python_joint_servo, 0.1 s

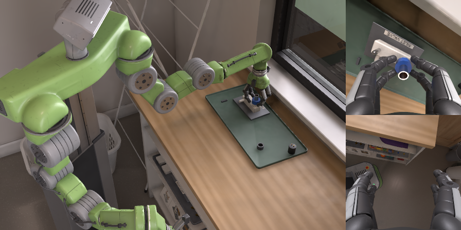R joints 4 -20 63 86 143 148 146, 490 -134 138, 26 34 -90, 93 -34 14, 126, tips 18 -74 147, 18 74 147, -18 74 147, -18 -74 147. L joints 65 32 58 3 37 -113 148, 320 710 76, 0 0 -100, 100 -8 0, 29, tips 18 22 147, 18 -22 147, -18 -23 146, -18 23 147. Torso joints 722. Base. Camera 918 -756 1391, -44 60 -67, 83 56 -4
right.servo_j([0.073, -0.351, 1.105, 1.495, 2.501, 2.577, 2.555])
right.gripper.move(0.126)
right.move_thumb(0.018, -0.074, 0.147)
right.move_index(0.018, 0.074, 0.147)
right.move_middle(-0.018, 0.074, 0.147)
right.move_ring(-0.018, -0.074, 0.147)
left.servo_j([1.135, 0.553, 1.009, 0.060, 0.653, -1.980, 2.579])
left.gripper.move(0.029)
left.move_thumb(0.018, 0.022, 0.147)
left.move_index(0.018, -0.022, 0.147)
left.move_middle(-0.018, -0.023, 0.146)
left.move_ring(-0.018, 0.023, 0.147)
torso.move(0.722)
base.move(0.000, 0.000, 0.000)

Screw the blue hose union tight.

left.servo_j([1.134, 0.554, 1.008, 0.060, 0.653, -1.980, 2.578])
left.gripper.move(0.019)
left.move_thumb(0.018, 0.016, 0.147)
left.move_index(0.018, -0.017, 0.147)
left.move_middle(-0.018, -0.019, 0.146)
left.move_ring(-0.018, 0.017, 0.147)
